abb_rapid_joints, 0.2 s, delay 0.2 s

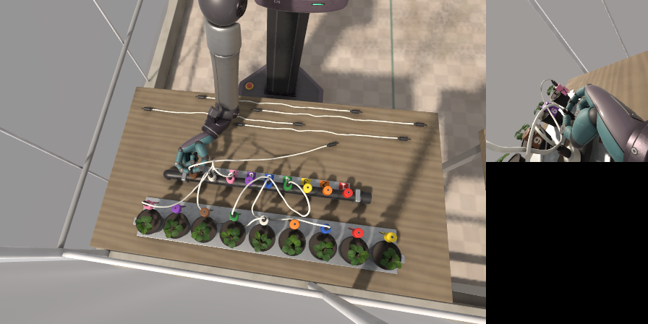R joints 22 80 1 89 7 -69 80, 666 -230 96, 96 15 -23, 16 -99 0, 0, tips 17 36 105, 19 58 107, 6 45 63, -10 44 56, -22 42 50. Torso joints 799. Base. Camera 865 16 909, -30 -11 -95, -15 99 -7
MoveAbsJ [21.8,80.3,0.5,88.6,7.4,-68.8,79.9], vmax, fine, tool0;
g_MoveTo 0.5;
Set_thumb [17.0,35.9,105.5];
Set_index [18.7,57.6,107.4];
Set_middle [6.3,45.2,62.7];
Set_ring [-10.2,43.6,55.6];
Set_little [-21.9,41.7,50.4];
Set_torso [798.6];
Set_base [0.0,0.0,0.0];

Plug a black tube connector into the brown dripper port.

MoveAbsJ [22.4,82.4,0.6,87.0,6.6,-69.7,81.0], vmax, fine, tool0;
g_MoveTo 0.0;
Set_thumb [19.5,47.6,99.7];
Set_index [21.4,43.7,98.3];
Set_middle [6.4,45.1,62.8];
Set_ring [-10.4,43.8,55.5];
Set_little [-21.5,41.6,50.4];
